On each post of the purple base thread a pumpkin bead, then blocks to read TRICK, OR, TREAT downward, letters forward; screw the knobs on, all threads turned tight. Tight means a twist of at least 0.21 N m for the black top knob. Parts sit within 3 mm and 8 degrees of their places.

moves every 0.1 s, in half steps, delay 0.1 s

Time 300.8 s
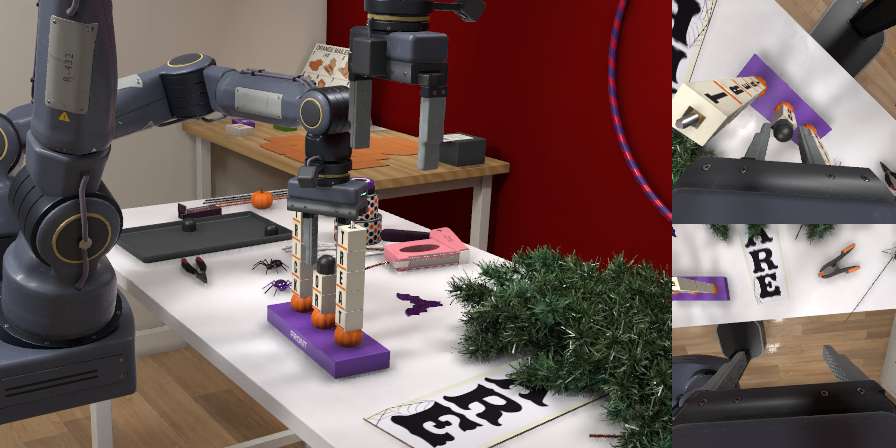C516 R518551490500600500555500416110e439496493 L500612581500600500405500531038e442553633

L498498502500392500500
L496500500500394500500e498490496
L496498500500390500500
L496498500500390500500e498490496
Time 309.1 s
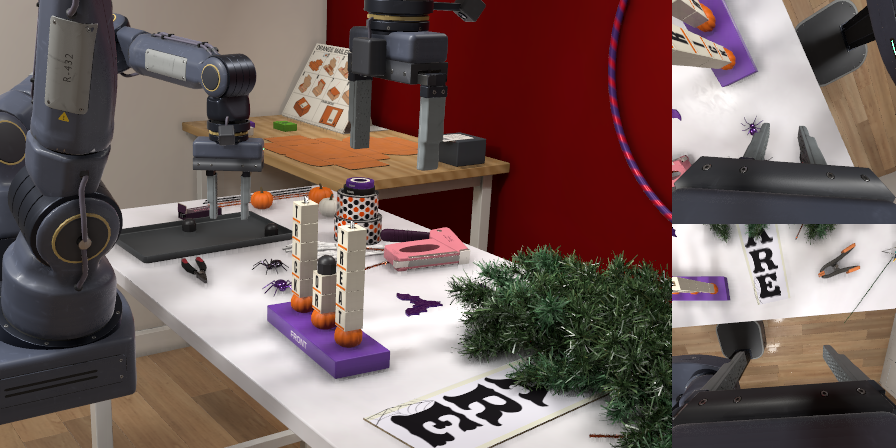C516 R518551490500600500555500416110e439496493 L457606625500600500400500494040e395540672

L471518582500460500500e435500522
L471518582500460500500e439502518
L471518582500460500500
L471518582502460500500
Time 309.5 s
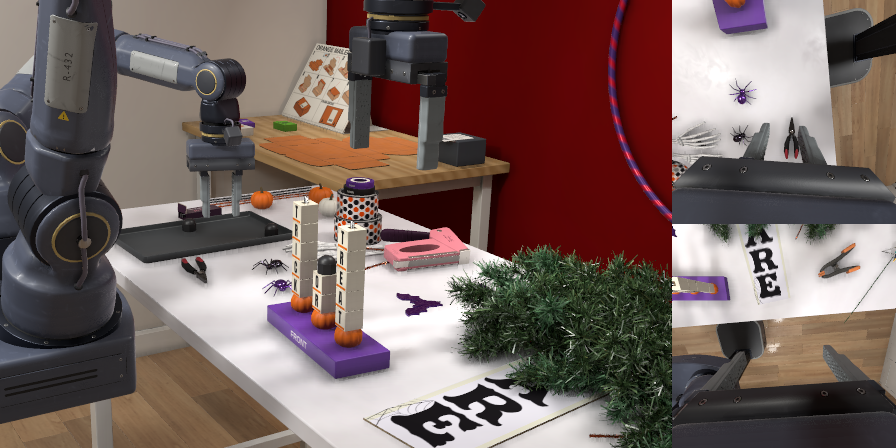C516 R517551490500600500555500416110e439496493 L453610640500600500405500469040e385540676

L471518584502460500500
L471518584500460500500e452508509
L473518582500460500500
L471520582500460500500
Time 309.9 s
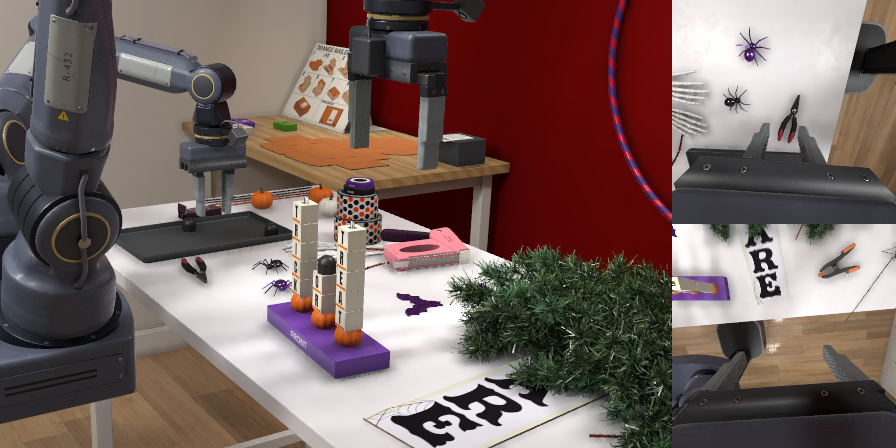C516 R517551490500600500555500416110e439496493 L447614657500600499418500443040e374540677

L471518584502460500500
L471518582500460500500e468510504
L473518582500460500500e472514506
L473520582500460500500e476514505
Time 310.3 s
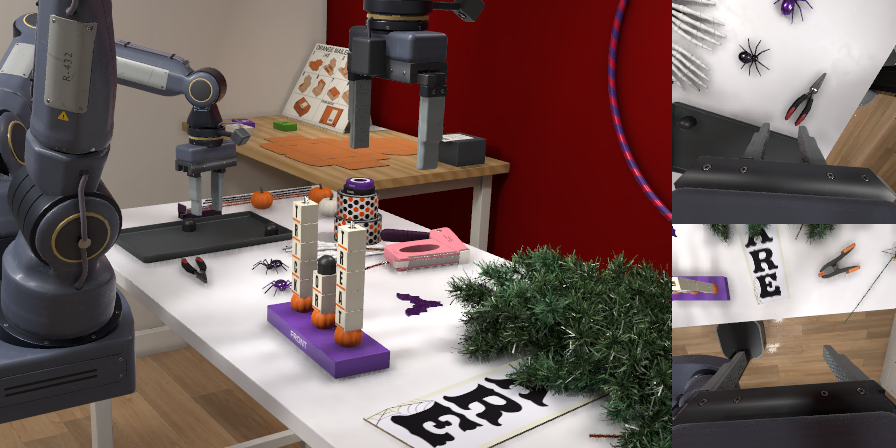C516 R517551490500600500555500416110e439496493 L441619676500600499440499420040e364542679

L473518582502460500500e480510503
L473518580502460500500e484514505
L471518582500460500500e486516505
L471518580500460500500e490518507
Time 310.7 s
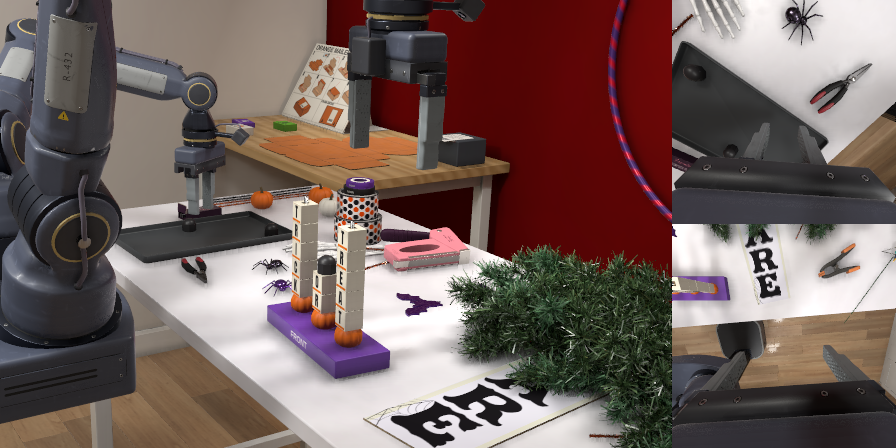C516 R517551490500600500555500416110e439495493 L435623694500600499465499406040e361545680

L471518580500460500500e494520506
L473518582502460500500e498518506
L473520582502460500500e502522508
L473518580502460500500e505526510
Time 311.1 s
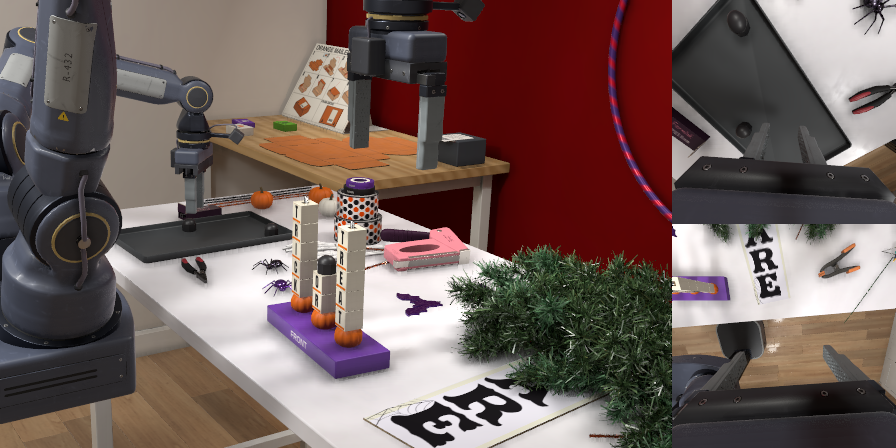C516 R517551490500600500555500416110e439496493 L430626708500600499490499401040e360548680

L475516576500464500500
L478514565500468500500
L483510551502474500500
L486506533502482500500
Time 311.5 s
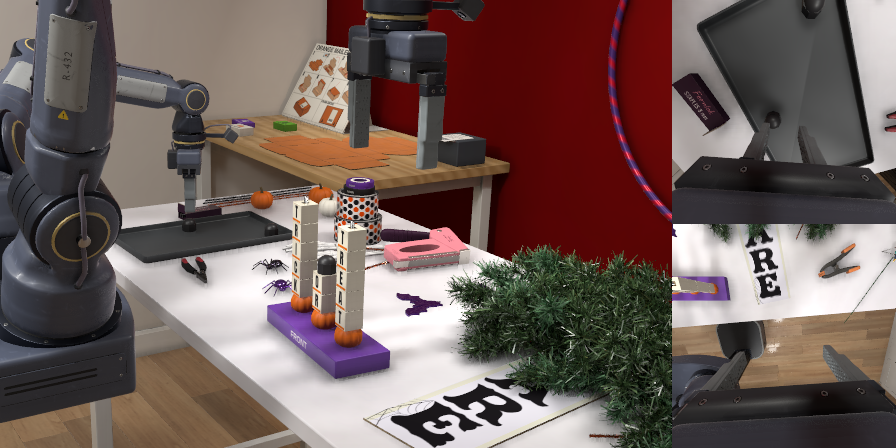C516 R517551490500600500555500416110e439495493 L426630723500600499515499401040e361553682

L491502519502490500500
hold
L500500500
hold
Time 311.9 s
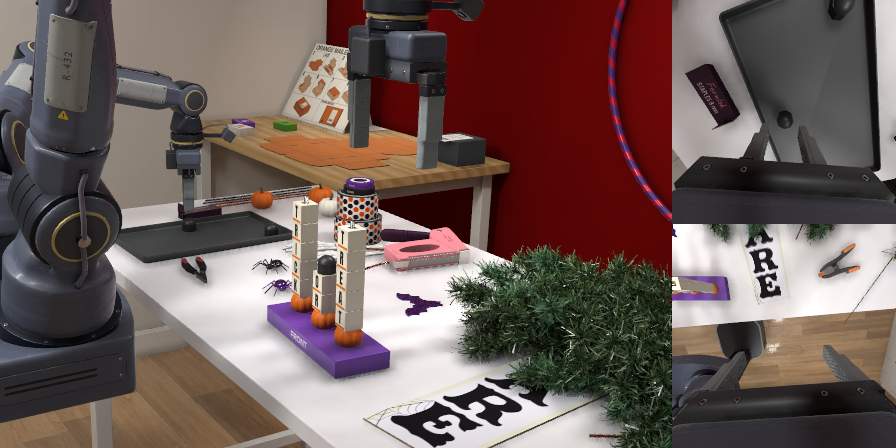C516 R517551490500600500555500416110e439495493 L424631727500600500521500402040e362554683

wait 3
L500498498
L500498496
hold
hold
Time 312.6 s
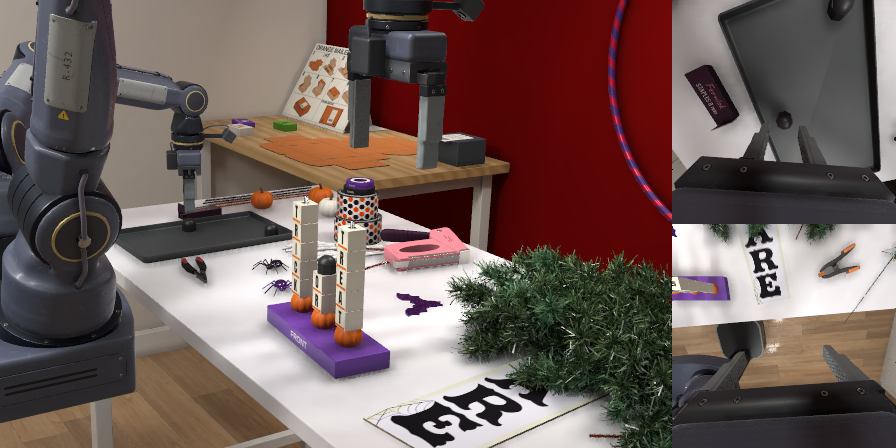C516 R517551490500600500555500416110e439495493 L425631727500600500521500402040e362554683

hold
L500498498500496500500
L500500498500494500500
L500500498500492500500
L498500498500490500500
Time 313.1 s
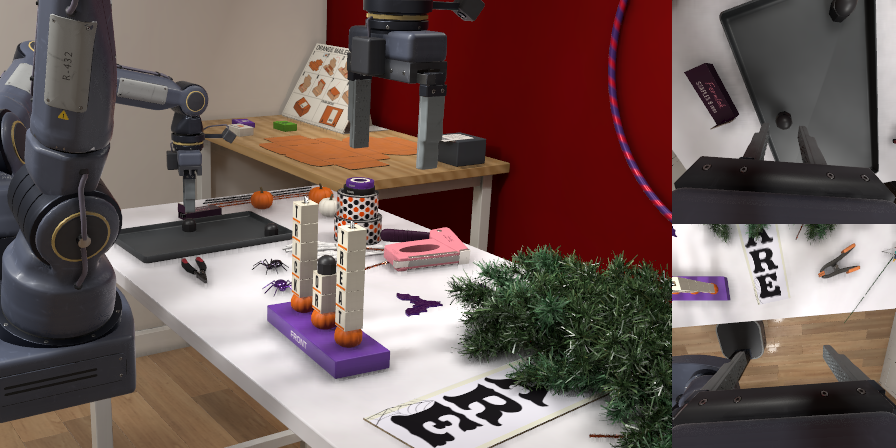C516 R517551490500600500555500416110e439495493 L425631727500600500524500403040e362554683

L498502498500484500500
L498504498500476500500
L500506498500470500500e502508502
L500506498500468500500
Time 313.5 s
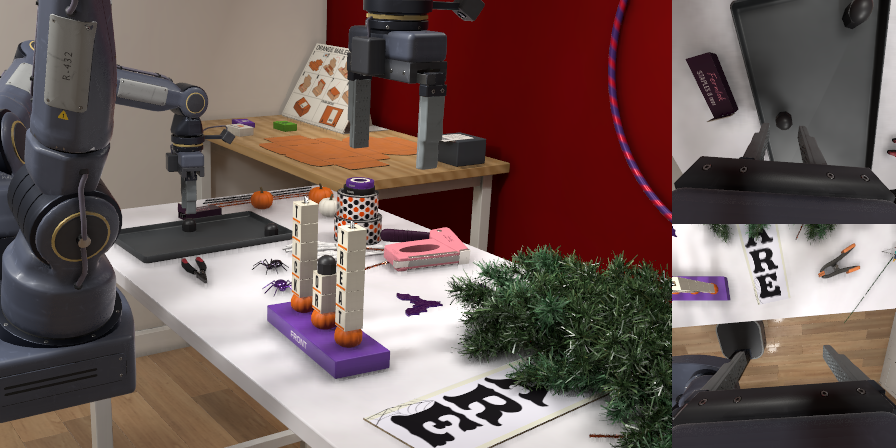C516 R517551490500600500555500416110e439495493 L425632727500600500539500408040e363554683

L500512498500468500500
L498520498500474500500
L498530498500484500500
L498536498
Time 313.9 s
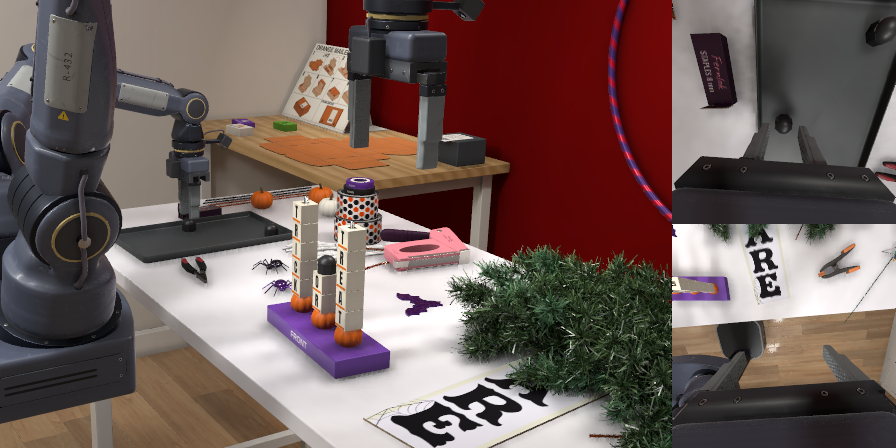C516 R517551490500600500555500416110e439496493 L425635727500600500555500416040e363556683

L500532498
L500524498
L498510500
hold
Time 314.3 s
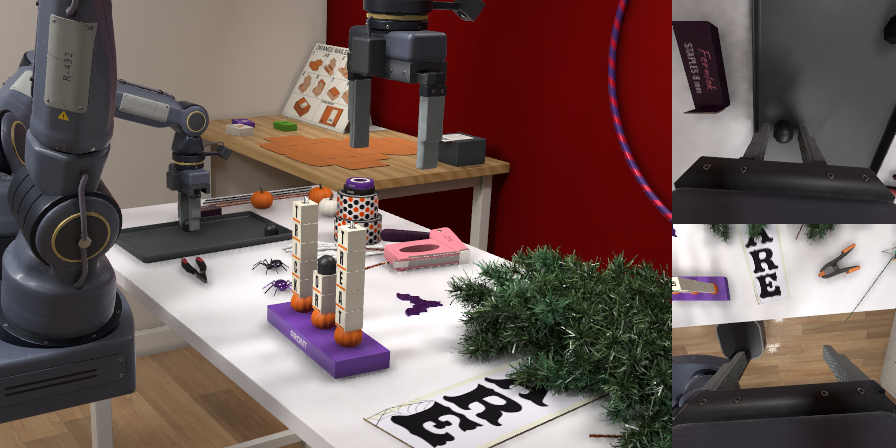C516 R517551490500600500555500416110e439496493 L425642727500600499556500417040e364559684

hold
hold
L500498498500500500495
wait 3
L498498498500500498495
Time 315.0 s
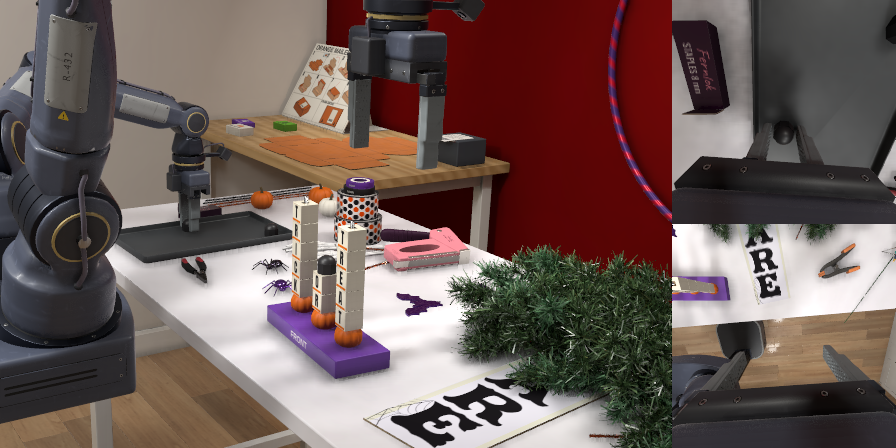C516 R517551490500600500555500416110e439496493 L425642727499600500556500417035e364559684

hold
L498498498500500500495
hold
L500498500502500500495
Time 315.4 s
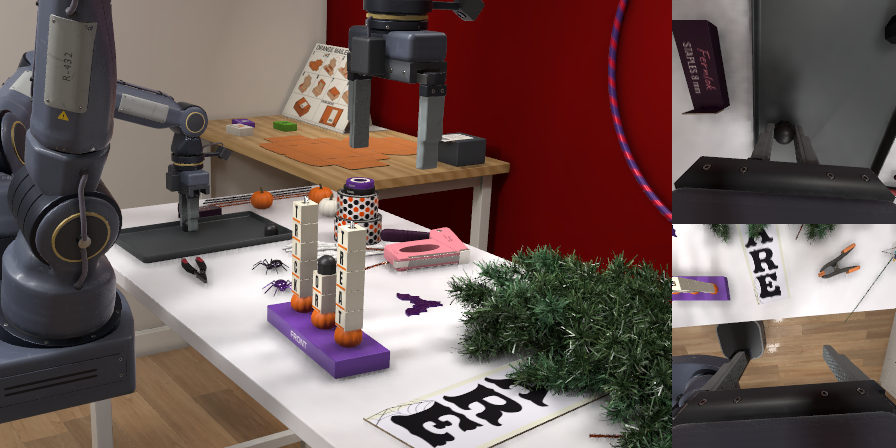C516 R517551490500600500555500416110e439496493 L425642727500600499556499417027e364559684

hold
L498488498500500500500
L498470498
L500444496e496476494
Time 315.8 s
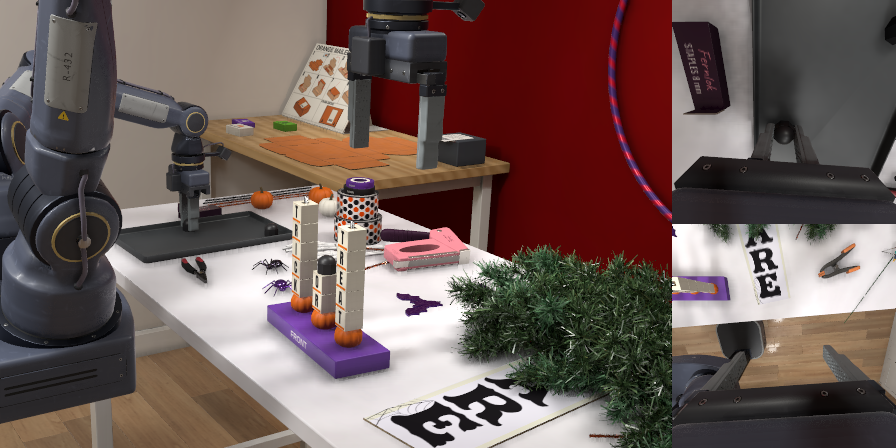C516 R517551490500600500555500416110e439496493 L425640727500600500556500417027e364557683

L503422490500498500500e493464490
L512418469500492500500
L529430442500484500500
L541446417500478500500
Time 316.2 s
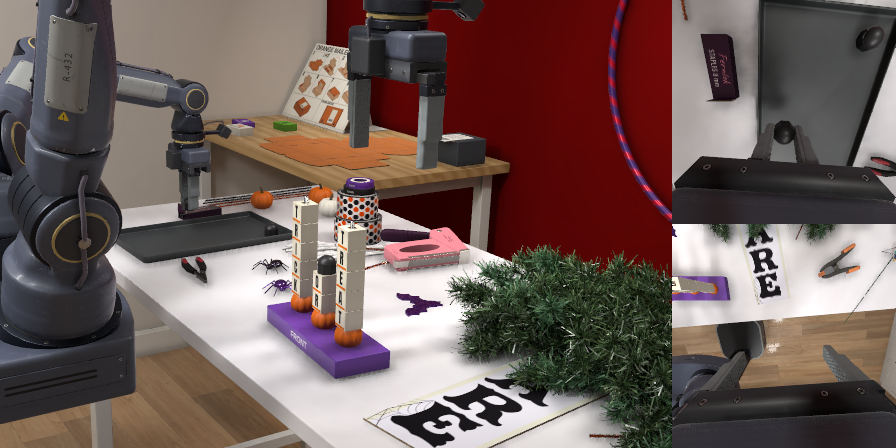C516 R517551490500600500555500416110e439496493 L426628724500600500558500418027e362551682

L546456407500476500500e511456485
L546460403498474500500e515462485
L548462401498474500500e521464485
L548462401498474500500e525464482
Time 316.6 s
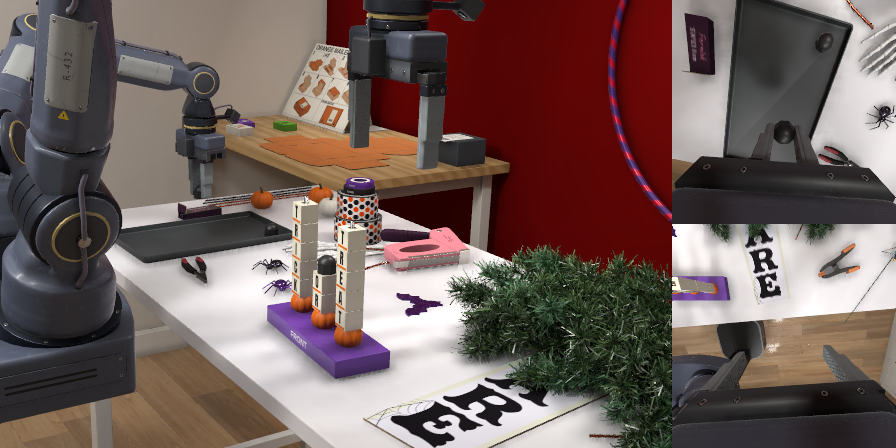C516 R517551490500600500555500416110e439495493 L435618707500600500570500429027e364541678

L548462401500474500500e529466482
L548462401500472500500e533468482
L548462401500472500500e537470482
L548462401498474500500
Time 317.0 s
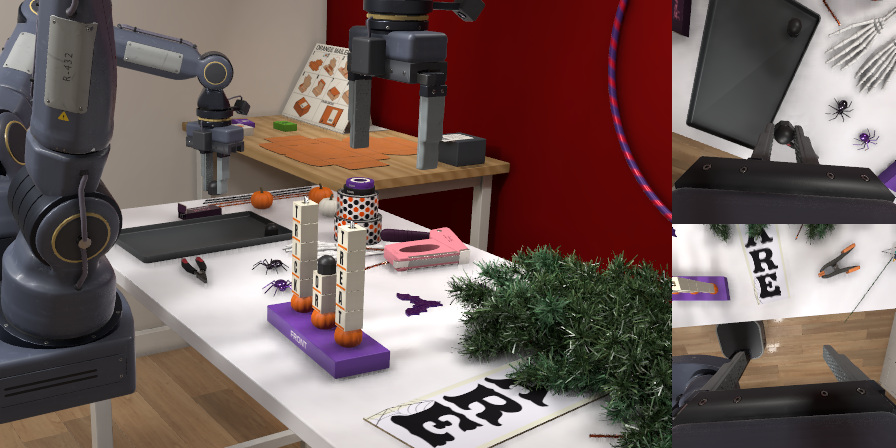C516 R517551490500600500555500416110e439496493 L445611687500600500583501444027e370534674

L548462401498474500500
L548462401500472500500
L548462401500472498500e549480477
L546464403500474498500e551486479
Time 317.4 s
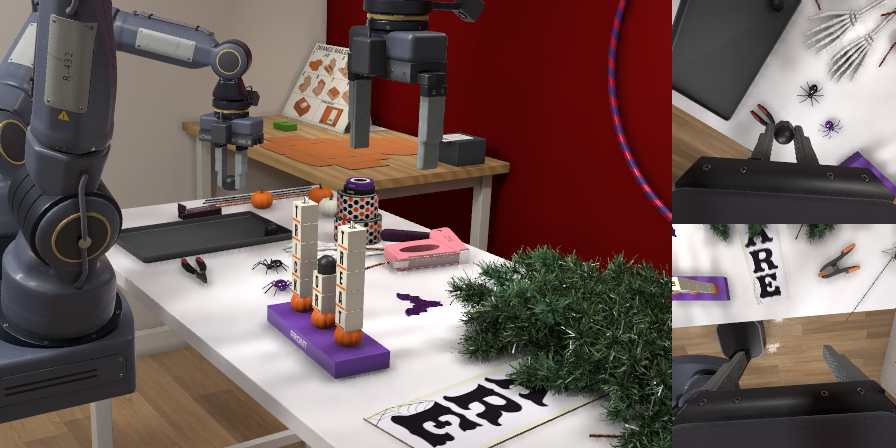C516 R517551490500600500555500416110e439495493 L457602664499600500593501463027e382526668

L546464403498474500500e555488475
L546464403500474500500e560486468
L548462403500474500500e560488466
L548462403500474498500e562488464
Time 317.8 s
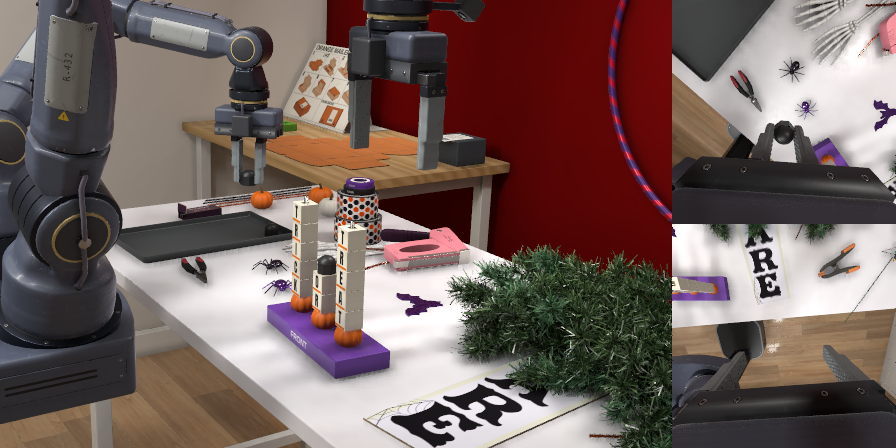C516 R518551490500600500555500416110e439496493 L465596647500600500598500478027e390524664

L546462403500474498500e564492460
L546464403500474500500
L546466403498474500500
L548470401498472500500
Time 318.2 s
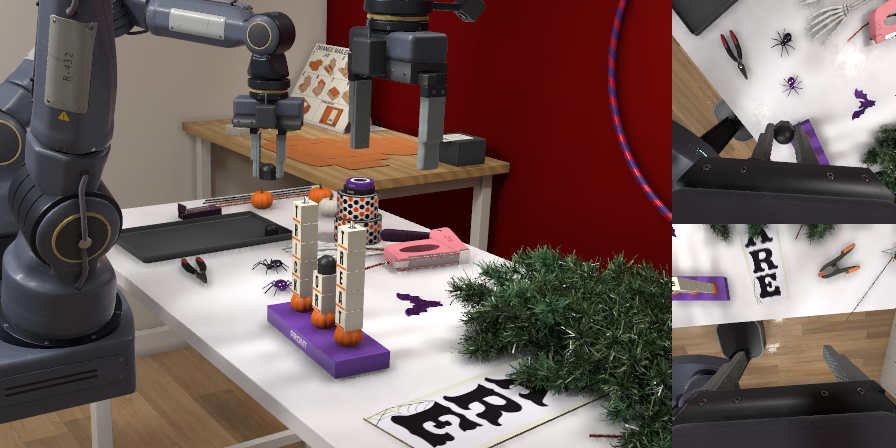C516 R518551490500600500555500416110e439496493 L476588627500600500600500497027e403522656

L550476399500472498500e570504440
L552486399500474498500e572510435
L552496399500474498500e572516431
L550500401500474500500e568518426
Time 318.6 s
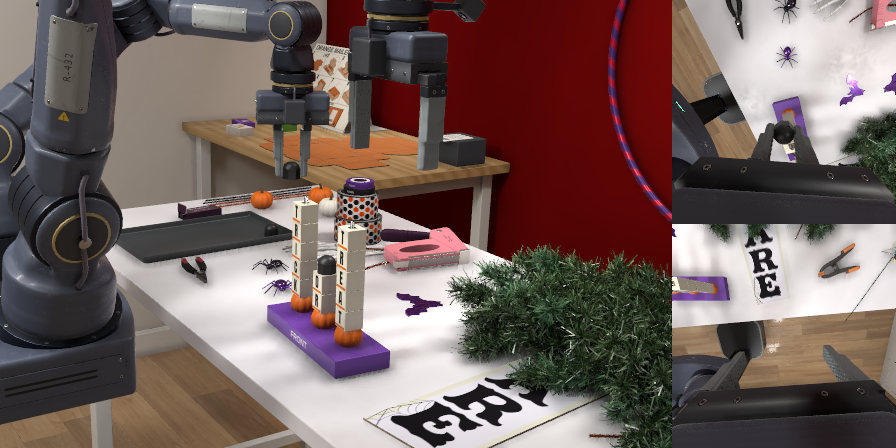C516 R518551490500600500555500416110e439496493 L488584603500600500598501518027e421523640

L552502399500472500500e567522418
L552502399500474498500e561522410
L552504401500474498500e556528404
L548502405500476498500e550532401
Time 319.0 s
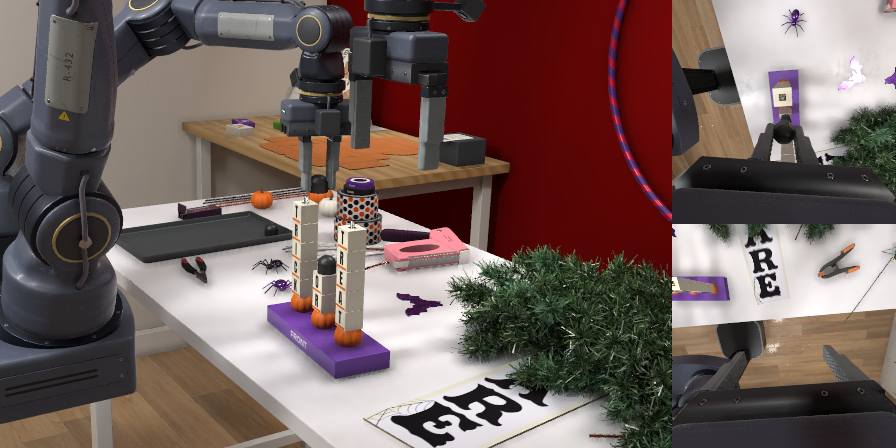C516 R518551490500600500555500416110e439495493 L498584585499600500594501535027e431526626

L545502415500476498500e542534403
L534502434500482498500e531532418
L523500453500488498500e520526439
L512498473500494498500
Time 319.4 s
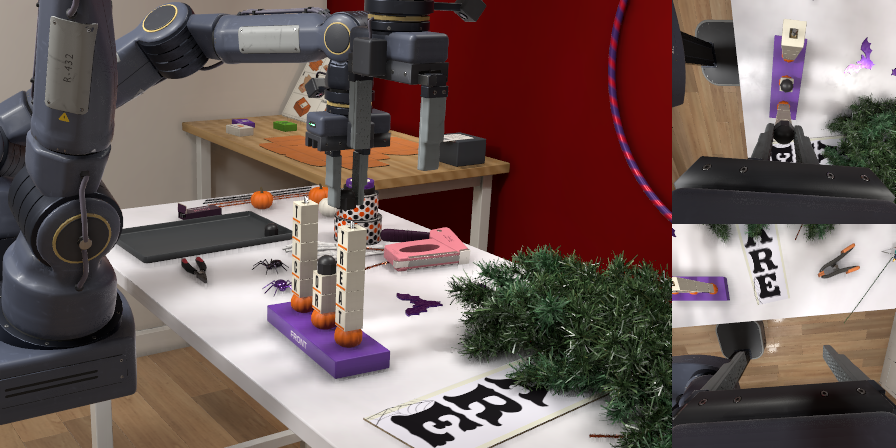C516 R518551489500600500555500416110e439496493 L508585566499600500586501550027e441534604

L503498490
hold
hold
hold
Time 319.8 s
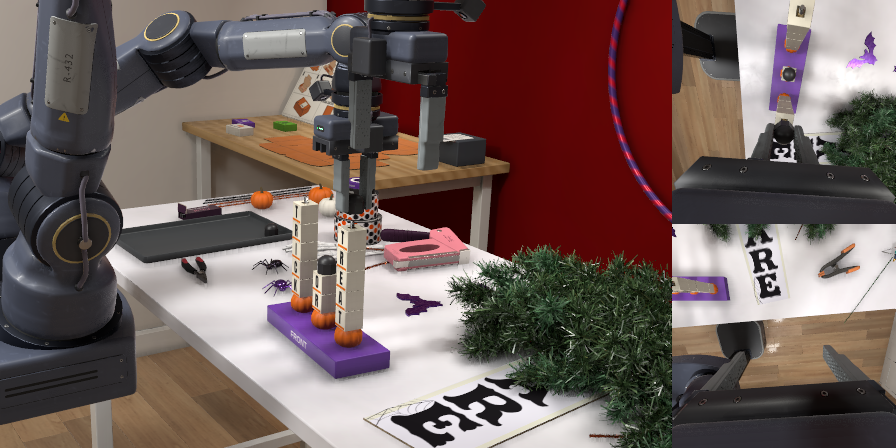C516 R518551490500600500555500416110e439496493 L509585564500600500585500552027e441535603

hold
hold
L494498502
hold
L496498502500498500500
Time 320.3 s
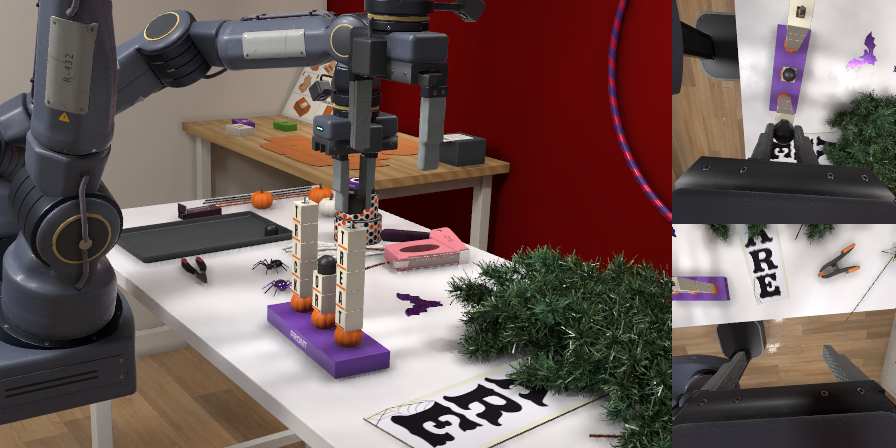C516 R518551490500600500555500416110e439496493 L509585564500600500586500552027e441535603

hold
hold
L496510500
L496520500
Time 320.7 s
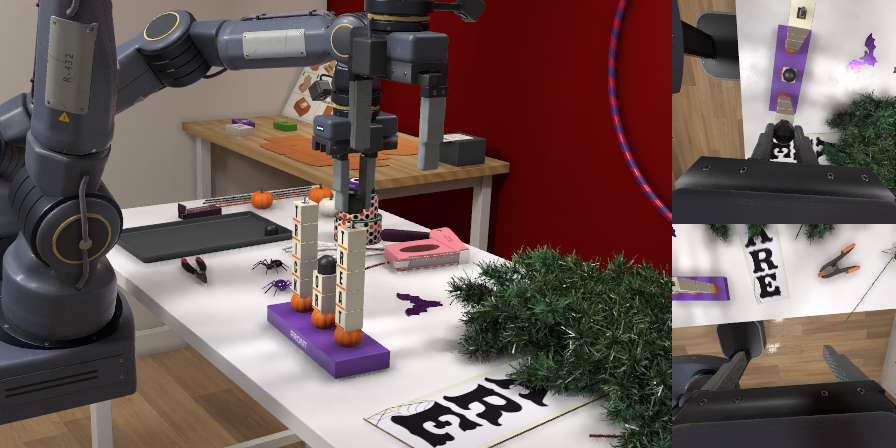C516 R518551490500600500555500416110e439496493 L509585564500600500585500553027e441535603

L498522500
L498518500
L496510500
hold
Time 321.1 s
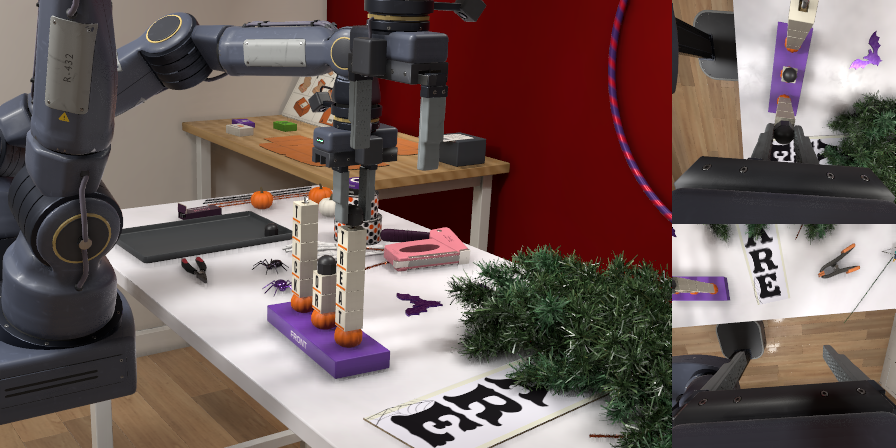C516 R518551490500600500555500416110e439496493 L509590564500600500585500553027e442536604

hold
L496502500
L496504500500506500500
L496506500500528500500
L496506500500556500500
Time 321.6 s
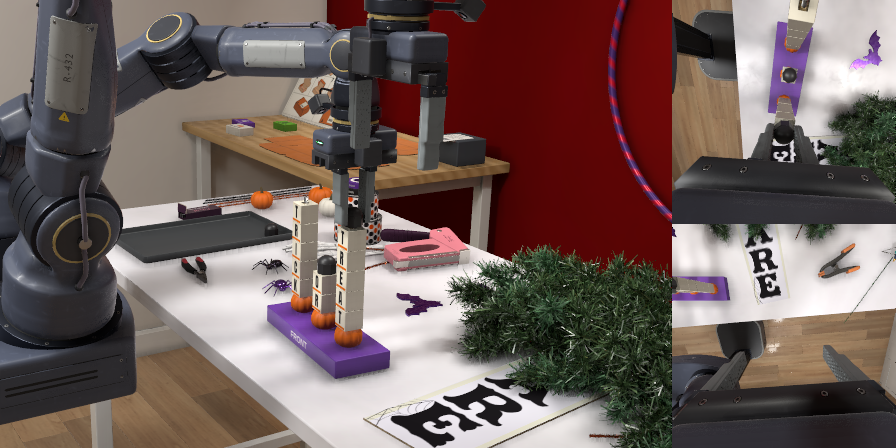C516 R518551490500600500555500416110e439496493 L509590564500600500586500552027e442536604

L496506500500588500500
L496506500500608500500e508516507
L496506500500620500500
L496506500500618500500
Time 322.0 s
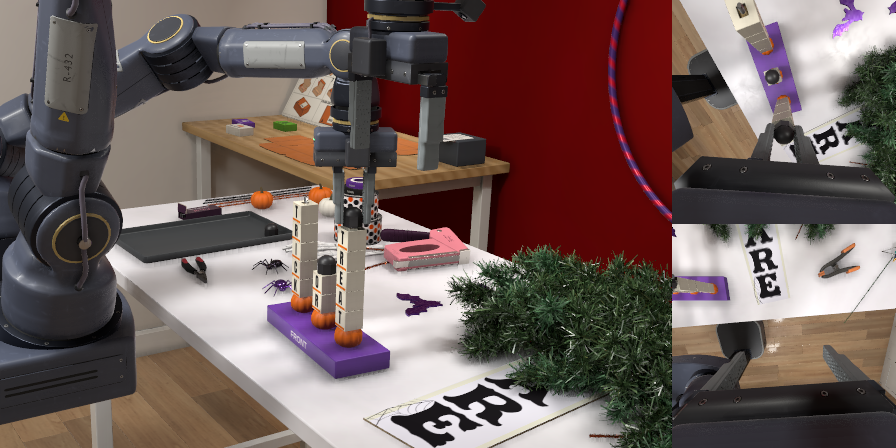C516 R518551490500600500555500416110e439496493 L509590564500600500599500490027e442537605

L496506500500618500500
L496506500500618500500e508516506
L496506500500620500500
L496506500500622500500
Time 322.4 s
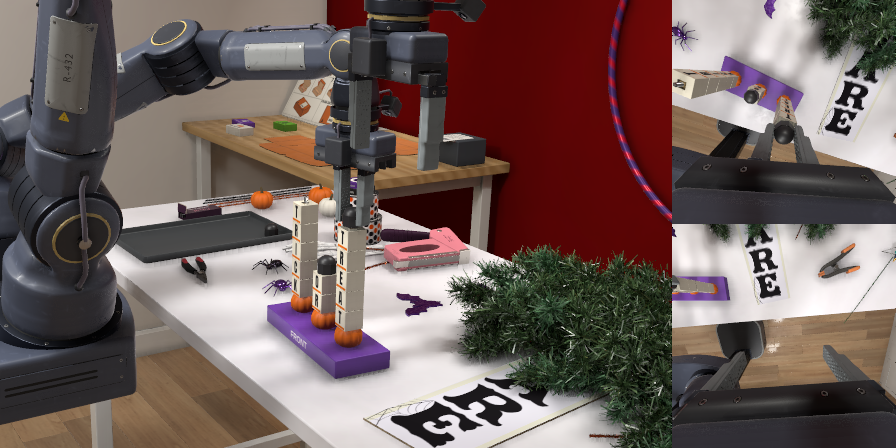C516 R518551490500600500555500416110e439496493 L509590564500600500560500420027e443539606

L496506500500622500500
L496504500500620500500e508516504
L496504500500618500500
L496504500500622500500
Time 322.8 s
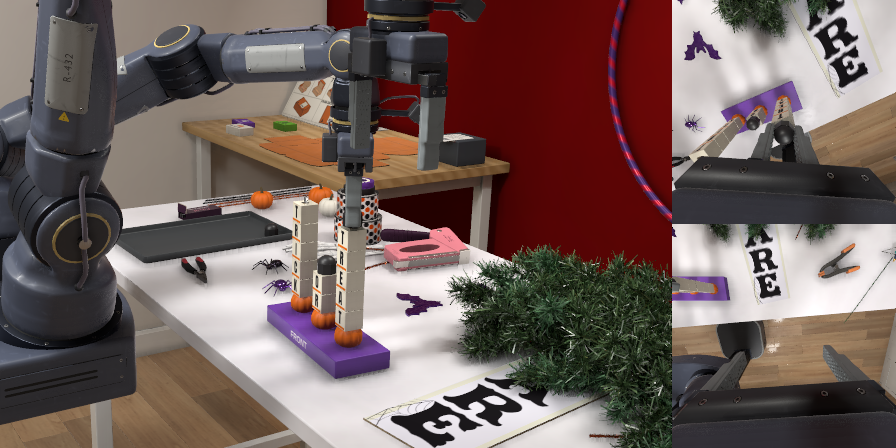C516 R518551490500600500555500416110e439496493 L509590564500600500481500402027e444541607

L496504500500622500500
L496504500500618500500
L496504500500618500500e506516504
L496504500500620500500
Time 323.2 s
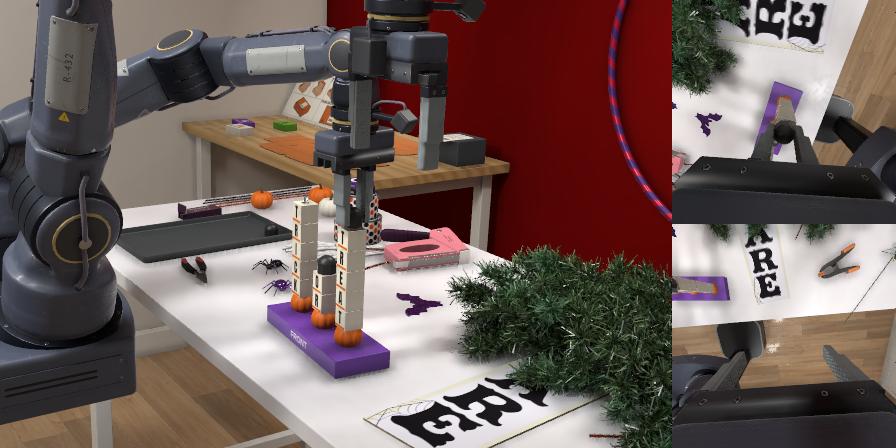C516 R518551490500600500555500416110e439496493 L509590564500600500419500441027e444542607

L496504500500620500500
L496504500500620500500
L496504500500620500500e506514500
L496504500500620500500
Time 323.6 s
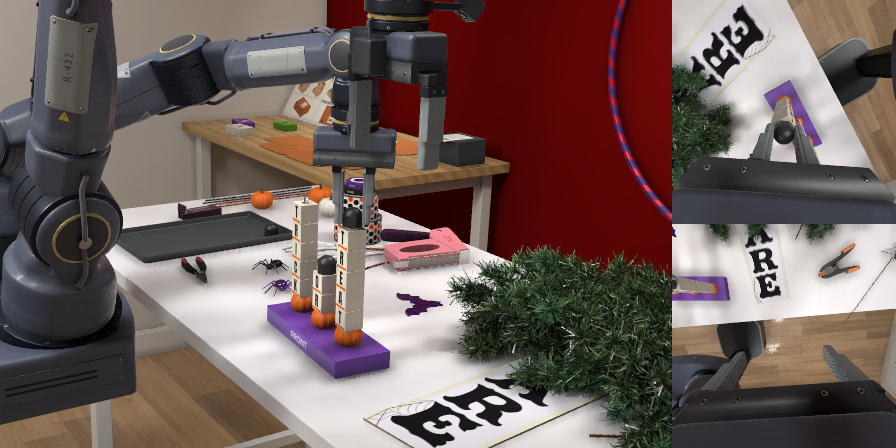C516 R518551490500600500555500416110e439496493 L509590564500600500402500520027e445543608

L496504500500618500500
L496504500500622500500
L496504500500620500500e506512502
L496504500500618500500
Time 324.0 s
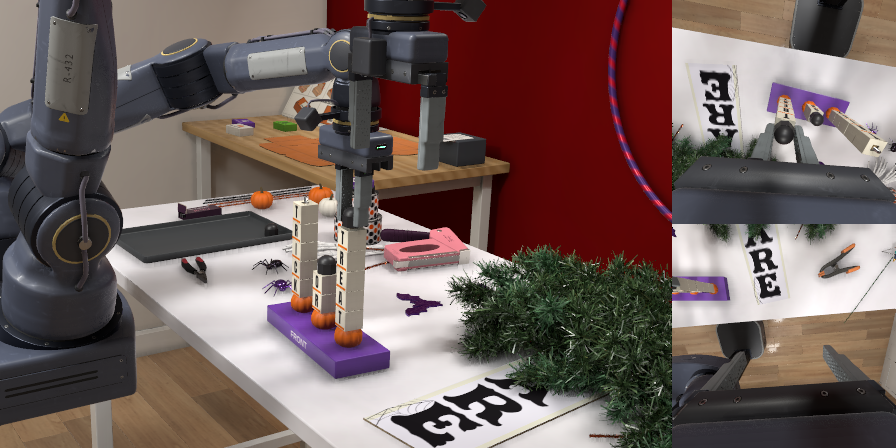C516 R518551490500600500555500416110e439496493 L509590564500600500448500586027e445545608

L496504500500598500500
L496504500500576500500
L496504500500544500500
hold
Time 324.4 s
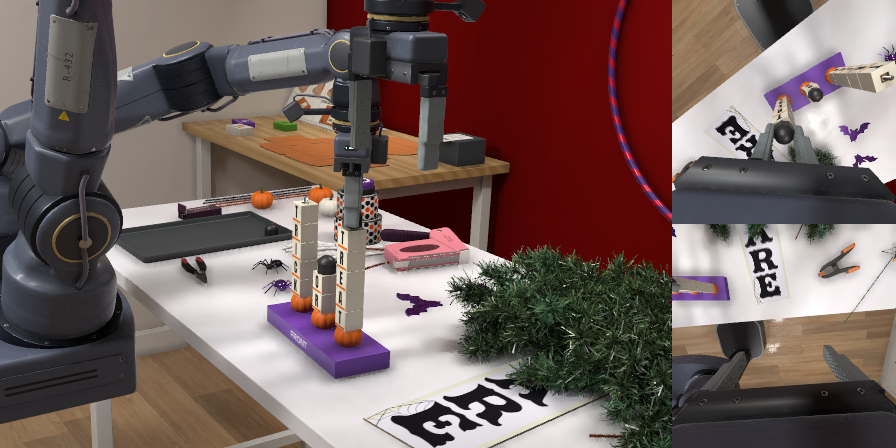C516 R518551490500600500555500416110e439495493 L509590564500600500515500599027e446546608

hold
hold
L496504500500502500511
hold
hold
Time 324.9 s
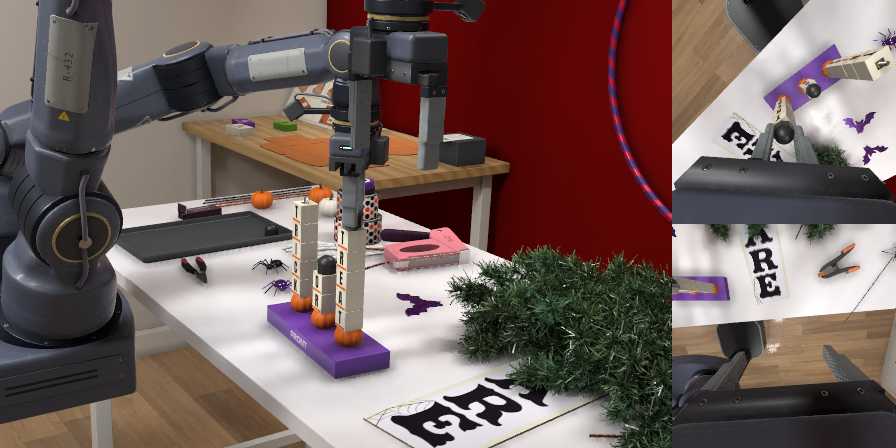C516 R518551490500600500555500416110e439495493 L509590564500600500523500597027e446546608

hold
hold
hold
L496496500500490500500
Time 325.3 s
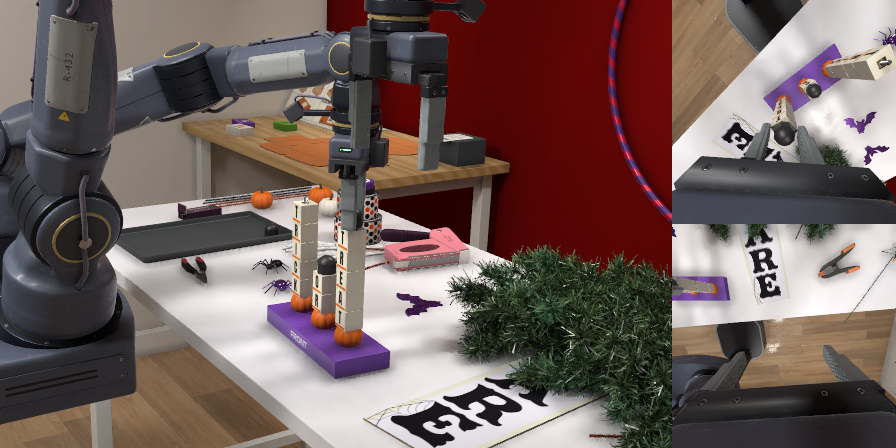C516 R518551490500600500555500416110e439495493 L509591564500600500524500597038e446546609

L496492502500474500500
L496490502500446500500e500500496
L498494502500416500500e500502496
L498498500500392500500
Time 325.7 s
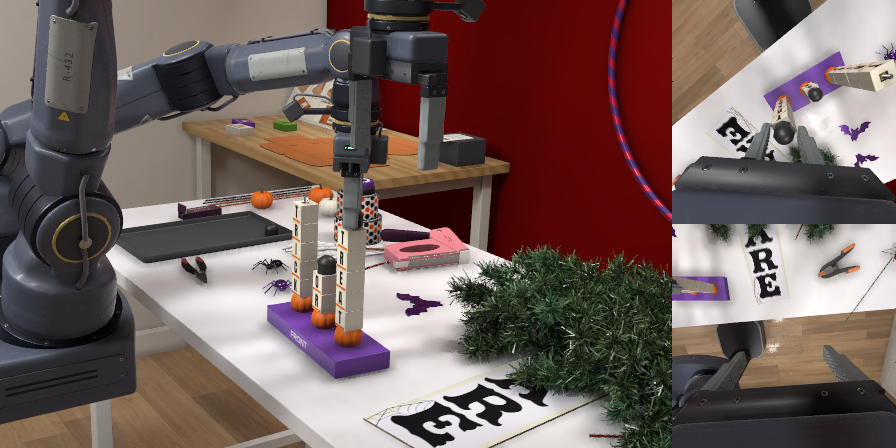C516 R518551490500600500555500416110e439495493 L509590564500600500505500600038e446546608

L498498500500382500500
L496498502500380498500e498494502
L496498502500384498500
L496498502500382500500
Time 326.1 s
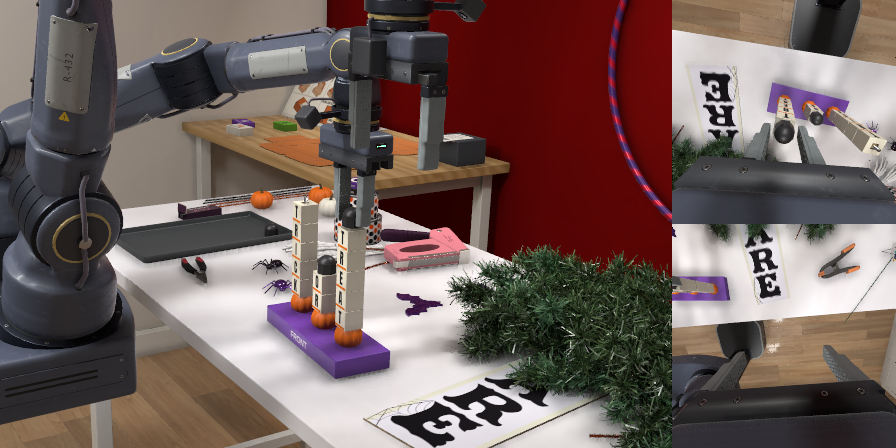C516 R518551489500600500555500416110e439496493 L509590564500600500433500574038e445544608

L496498500500380500500e502494492
L496498498500382500500
L496500500500384500500
L496498500500382500500e500498494
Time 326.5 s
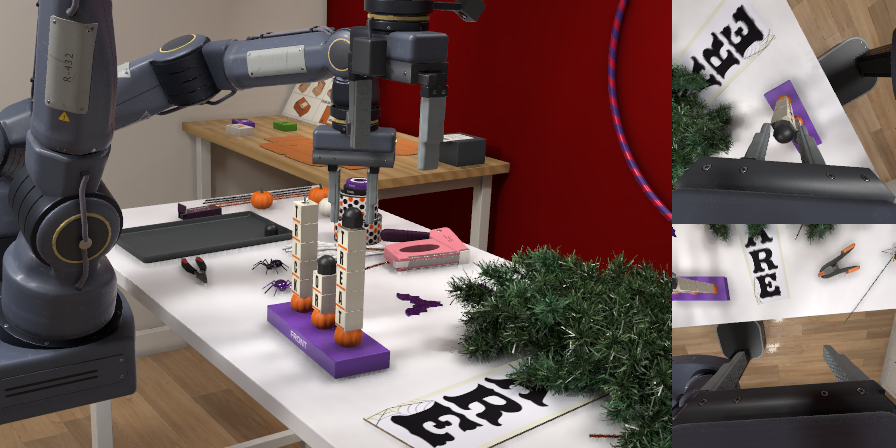C516 R518551490500600500555500416110e439496493 L509590564500600500400500500038e445543608

L498498500500382500500
L498498500500382500500
L496498502500382500500
L496498500500384500500e498496498
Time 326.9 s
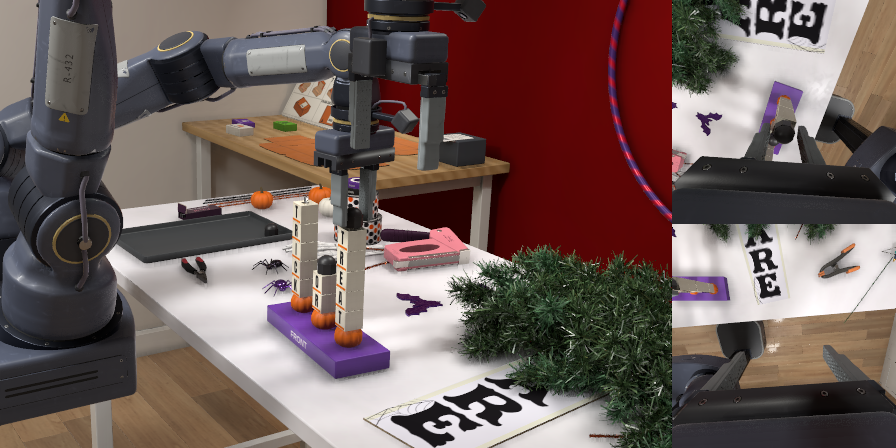C516 R518551490500600500555500416110e439496493 L509590564500600500433500425038e444542607

L496498500500384500500
L496500500500384500500
L496498502500380500500
L496498502500382500500e498496496
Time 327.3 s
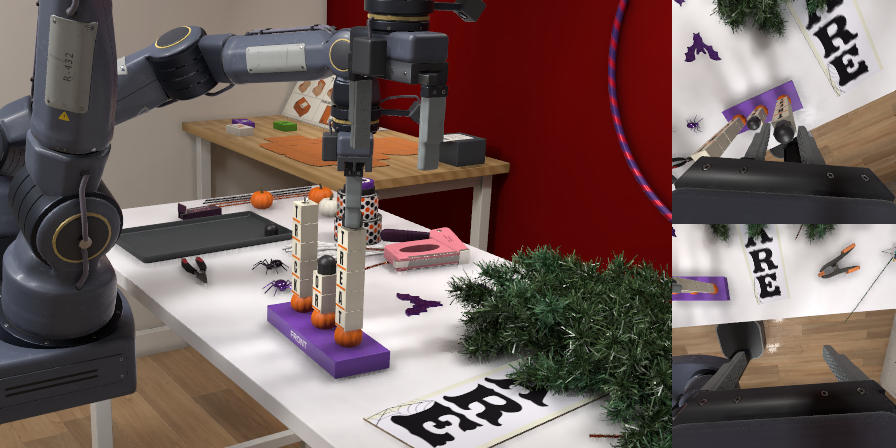C516 R518551490500600500555500416110e439495493 L509590564500600500510500400038e444540607

L498498500500384498500
L498498500500382498500
L496498500500382500500e498494494
L496498500500382500500
